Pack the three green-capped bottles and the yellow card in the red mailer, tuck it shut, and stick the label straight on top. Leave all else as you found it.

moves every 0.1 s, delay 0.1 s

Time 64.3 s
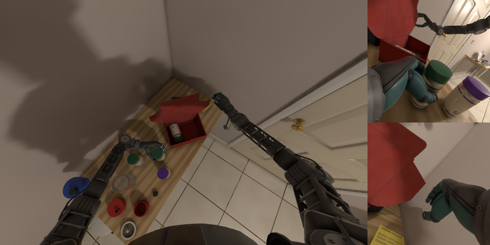C568 R553675362464559572457421543027t515526624i521567625m504568625r488568622e613622247 L461704276558550436426500433055t516488625i521419625m504418625r487420621e406639215

L501491501
L504482504502502502500t499478497
L508474507505505506500
L514466513509509511500
L518461519512512515500
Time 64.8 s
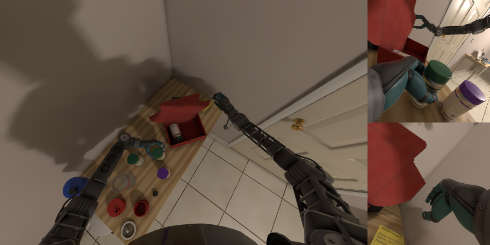C568 R553675362464559572457421543027t515526624i521567625m504568625r488568622e613622247 L463696278552556435423498436055t515488625i521419625m504418625r487420621e402637215

L525459524515516518500
L529459528518518520500
L532461530521519521500
L532463531522518521500
L533465530523518521500
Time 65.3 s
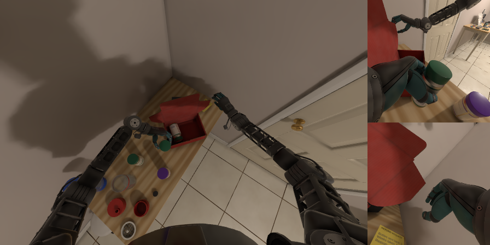C568 R553675362464559572457421543027t515526624i521567625m504568625r488568622e613622247 L475677292510585448410485459055t515488625i521419625m504418625r487420621e403631234

L534467530524518521500
L535469529525517520500
L535471528525516519500
L537473525526515519500
L537475523526514519500
